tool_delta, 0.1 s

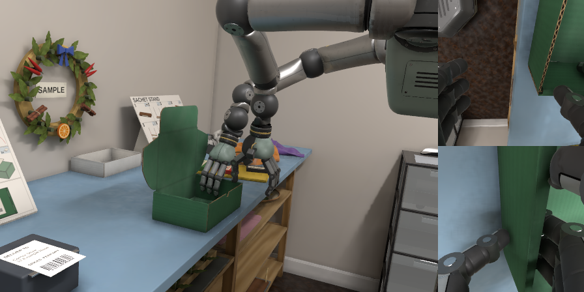R 7 354 1169, -25 93 -26, -31 -33 -89, 5, tips 0 -10 142, 23 14 146, 0 13 147, -23 12 146. L 125 306 1106, -3 99 14, -92 -8 39, 92, tips 0 56 143, 23 -54 147, 0 -54 147, -23 -54 147. Base. Camera 391, 2 18 98, 100 -8 0

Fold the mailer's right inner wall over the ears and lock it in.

R500500501499500500495t500507497i500495498m500493497r500491496 L508498523508502499501t500500502i500500500m500500500r500500500 B500500500
